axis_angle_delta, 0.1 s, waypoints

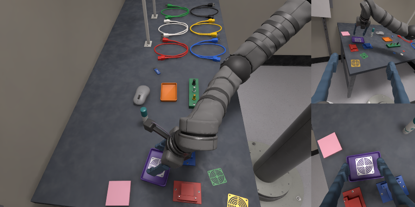R 692 -109 860, 34 -29 -90, -66 -75 -1, 72. L 401 249 1019, 51 -76 -40, -82 -57 5, 124. Camera 751 122 1451, -20 -59 -78, -91 41 -7

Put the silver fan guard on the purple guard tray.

right position: -1.9 1.7 7.1; rotation: -0.02 0.97 -0.24 0.4
left position: 0.0 0.0 0.0
